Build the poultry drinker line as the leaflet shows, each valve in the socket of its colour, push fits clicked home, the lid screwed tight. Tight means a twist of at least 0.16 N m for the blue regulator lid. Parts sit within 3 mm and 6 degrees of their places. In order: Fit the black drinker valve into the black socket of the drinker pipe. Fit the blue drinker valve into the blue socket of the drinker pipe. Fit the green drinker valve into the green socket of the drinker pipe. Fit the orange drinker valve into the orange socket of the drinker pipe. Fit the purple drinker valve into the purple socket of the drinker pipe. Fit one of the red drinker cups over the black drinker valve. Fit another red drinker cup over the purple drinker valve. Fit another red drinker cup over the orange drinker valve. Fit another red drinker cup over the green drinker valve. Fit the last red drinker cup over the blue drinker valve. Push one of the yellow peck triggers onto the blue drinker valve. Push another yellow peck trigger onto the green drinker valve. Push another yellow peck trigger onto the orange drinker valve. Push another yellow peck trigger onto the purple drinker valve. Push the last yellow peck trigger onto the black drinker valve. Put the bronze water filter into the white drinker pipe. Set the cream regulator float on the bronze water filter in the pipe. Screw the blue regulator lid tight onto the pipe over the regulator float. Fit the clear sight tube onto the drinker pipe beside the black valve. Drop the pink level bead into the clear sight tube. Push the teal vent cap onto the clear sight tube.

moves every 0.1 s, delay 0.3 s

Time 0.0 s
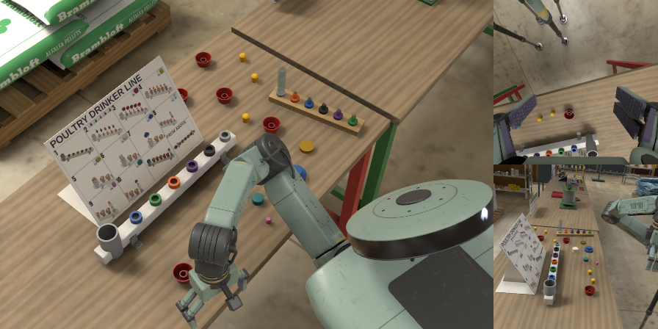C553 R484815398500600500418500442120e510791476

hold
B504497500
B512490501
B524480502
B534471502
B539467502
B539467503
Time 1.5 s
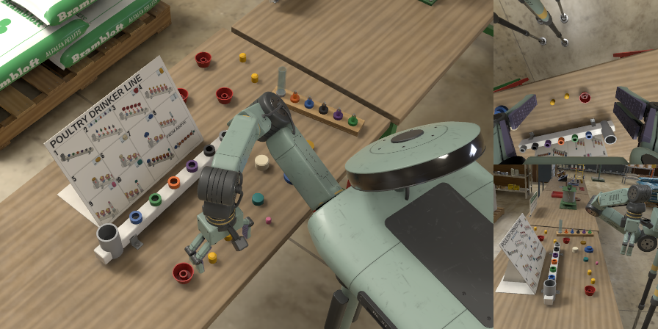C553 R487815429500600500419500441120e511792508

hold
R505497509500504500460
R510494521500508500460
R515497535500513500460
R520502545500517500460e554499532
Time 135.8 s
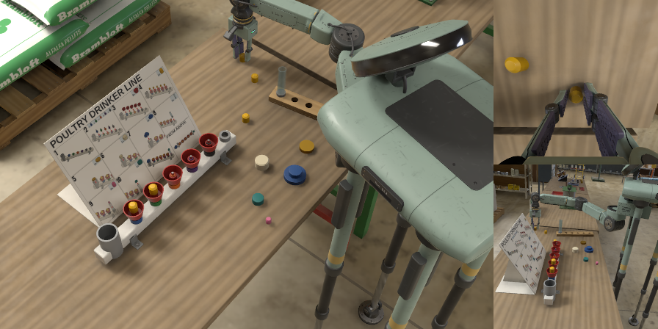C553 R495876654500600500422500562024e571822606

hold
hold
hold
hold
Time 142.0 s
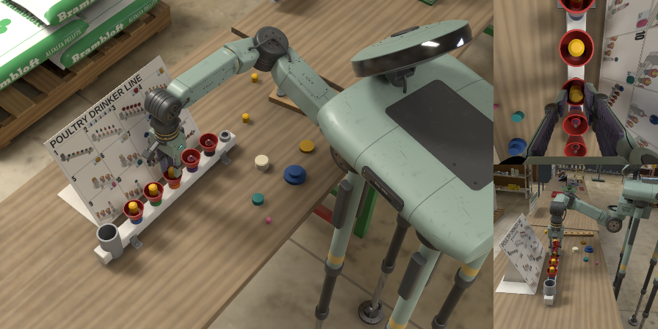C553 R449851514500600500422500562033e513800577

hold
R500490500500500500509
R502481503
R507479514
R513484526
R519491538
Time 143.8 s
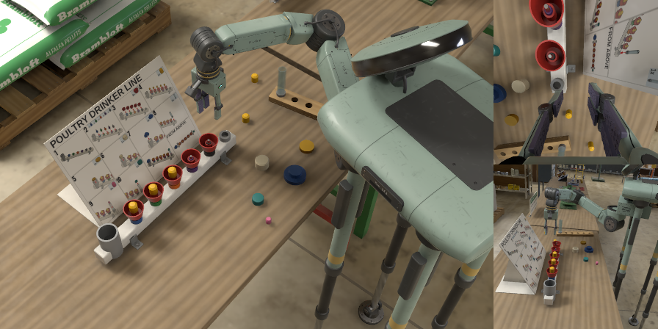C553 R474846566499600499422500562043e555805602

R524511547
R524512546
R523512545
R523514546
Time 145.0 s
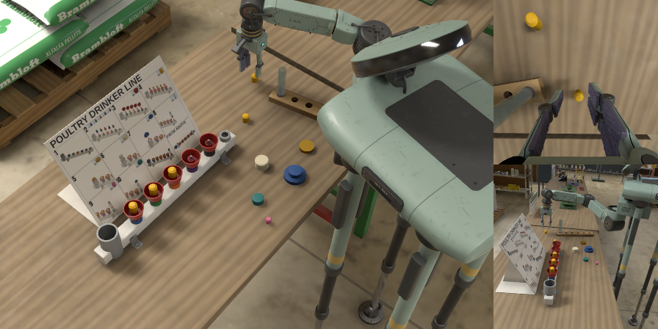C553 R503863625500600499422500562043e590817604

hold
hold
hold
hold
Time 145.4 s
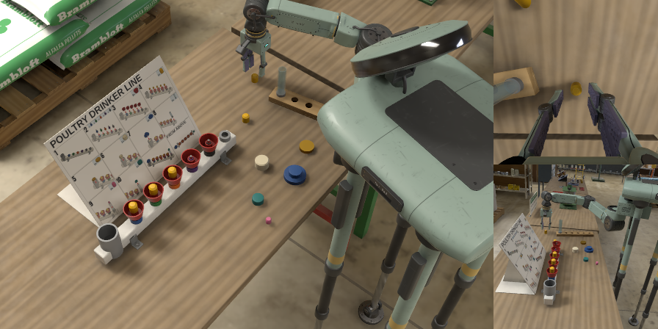C553 R505868630500600499422500562043e591820604

hold
R499509499
R499517499
R500517500
R500513501
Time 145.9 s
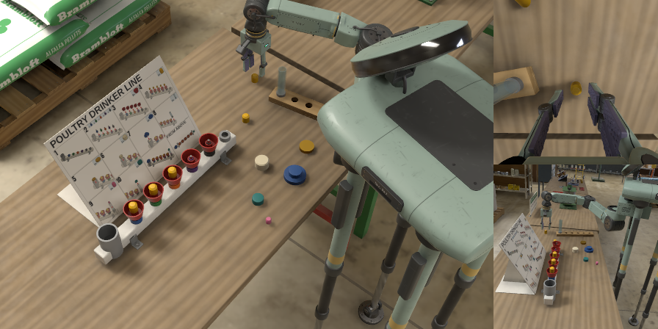C553 R505869630500600500422500562043e591820604

R500507500
hold
hold
R500500500500500500469
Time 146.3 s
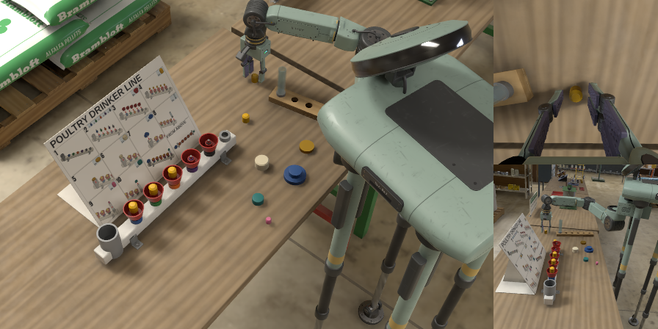C553 R505875630500600499422500562043e591823605

hold
hold
hold
hold
hold
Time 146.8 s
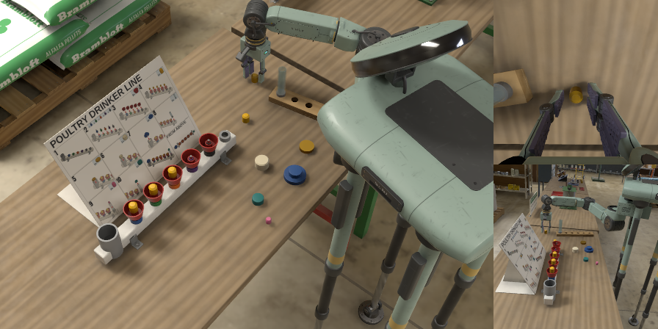C553 R505875630500600500422500562037e592823605

hold
hold
hold
hold
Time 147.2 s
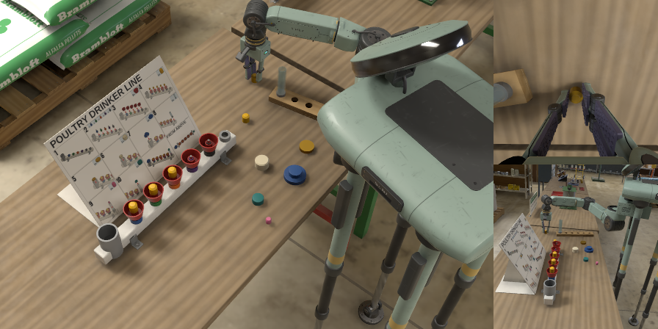C553 R505875630500600500422500562021e591823605

hold
hold
R499490498
R497479493
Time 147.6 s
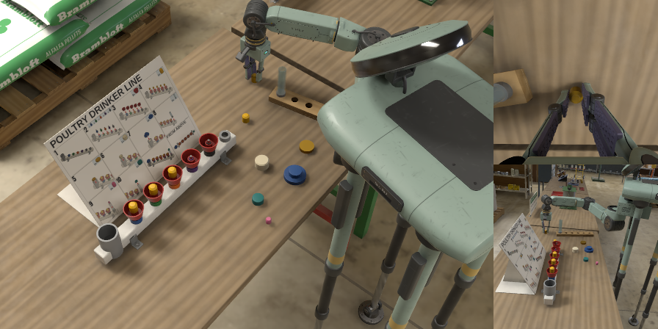C553 R505875630500600500422500562021e591823605

R490473479
R484473466
R481475459
R480478456
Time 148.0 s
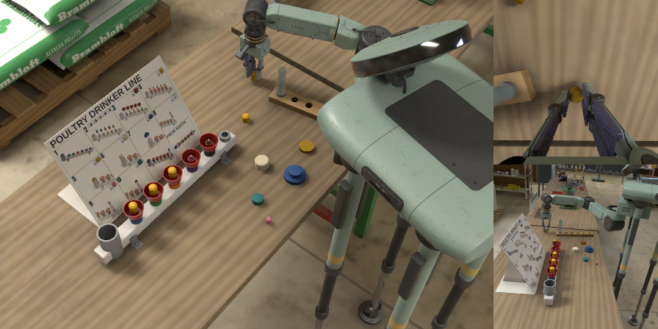C553 R505871628500600500422500562021e591821604

R479480454
R478482453
R479484454
R478485452
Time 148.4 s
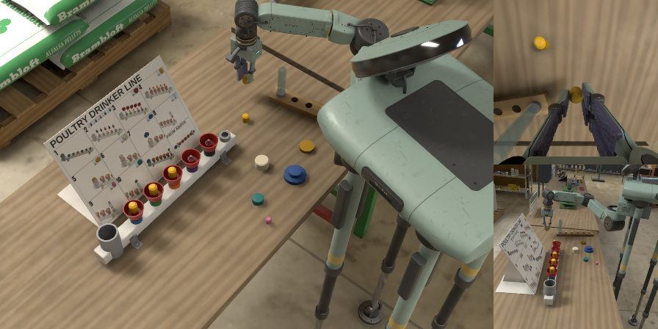C553 R497860612500600500422500562021e586814604

R478485452
R478486453
R478487453
R478488451
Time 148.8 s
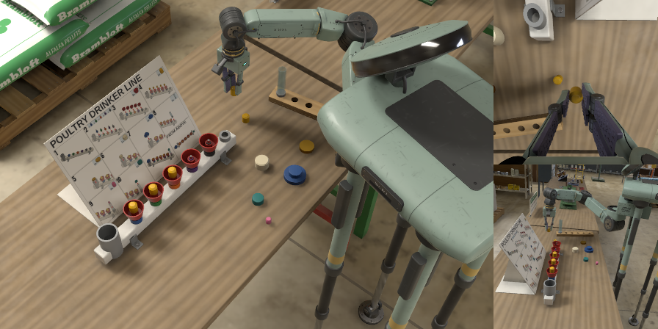C553 R488853591500600500422500562021e576808604

R478489451500500500500
R478490452
R477491452
R477492452e461492486
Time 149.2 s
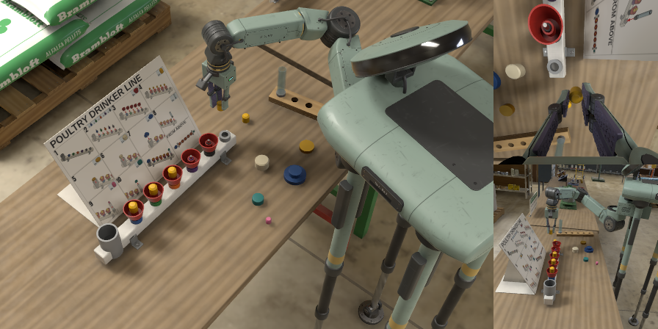C553 R479847570500600500422500562021e562802601

R478494452
R479496453
R482500460
R485504468
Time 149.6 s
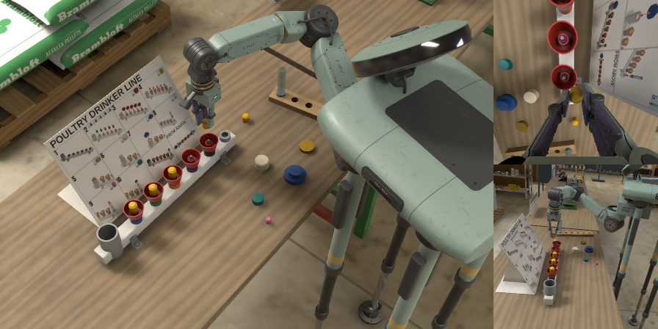C553 R469843549500600500422500562021e545796595

R490508480
R496510492
R499507498
R500503500
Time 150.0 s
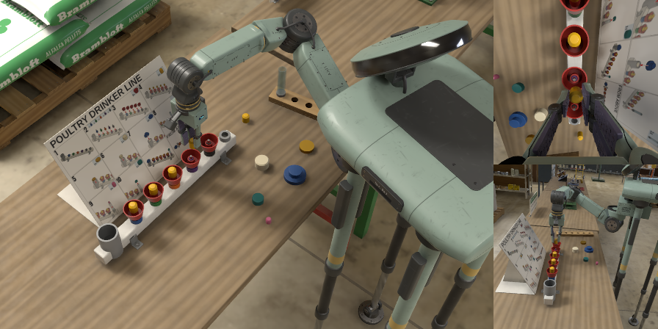C553 R461843531501600500422500562021e531794587

hold
hold
R500505500
R500510500
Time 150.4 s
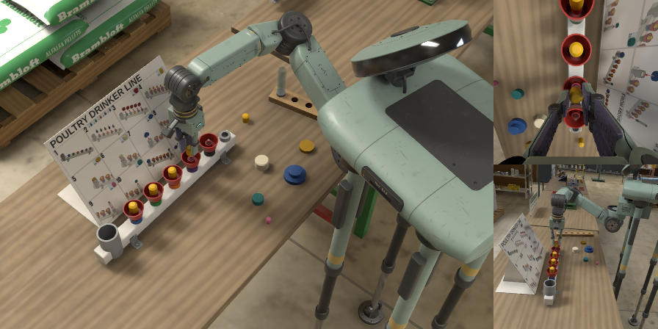C553 R460846529500600500422500562021e529795587

R500512500
R500511500
R500511500
R500511500
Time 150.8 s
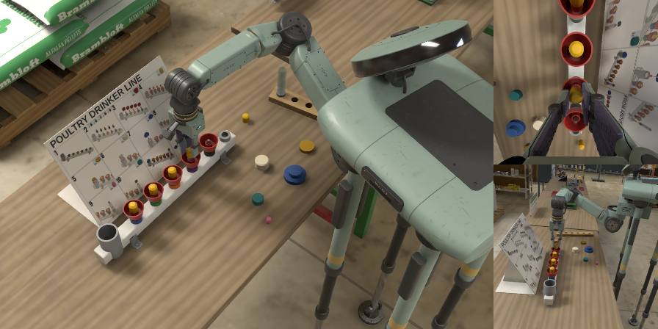C553 R460849529500600500422500562021e528796587

R500511500
R500515500
hold
hold
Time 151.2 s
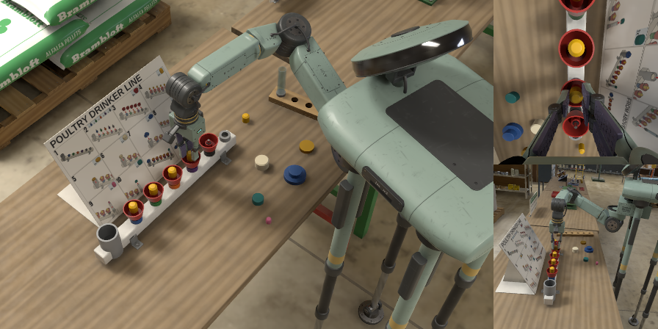C553 R460851529500600500422500563021e528797588

R500509500
R500503500
R500500500
R500498500
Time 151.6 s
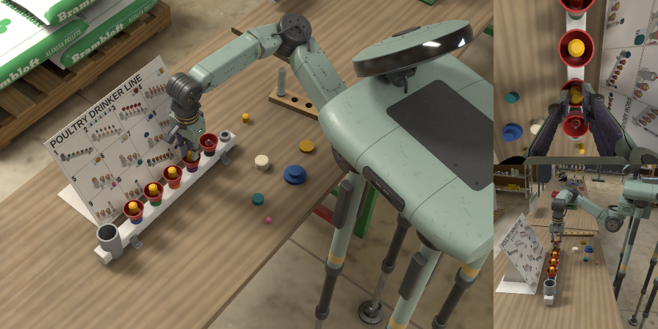C553 R460852529499600500422499563021e528797588

R500497500
hold
hold
R500497500500500500513
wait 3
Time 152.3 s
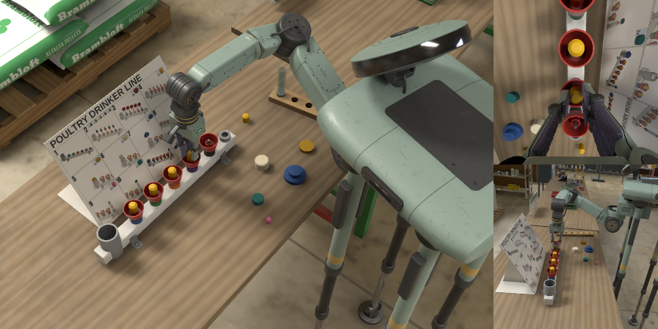C553 R460851529500600500422500562021e528797588

hold
hold
hold
hold
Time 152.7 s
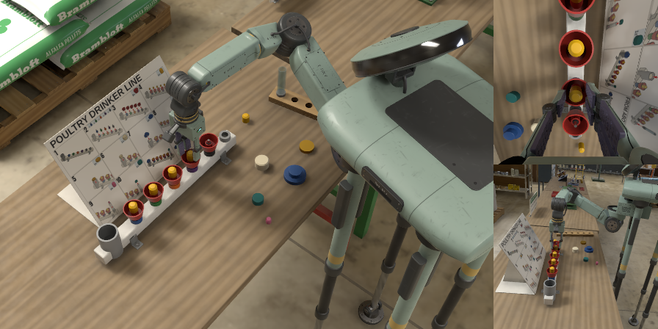C553 R460851529500600500422500562034e529797588

R500490500500500500509
R502480502
R509478512
R516484525
R524493536
R529502542
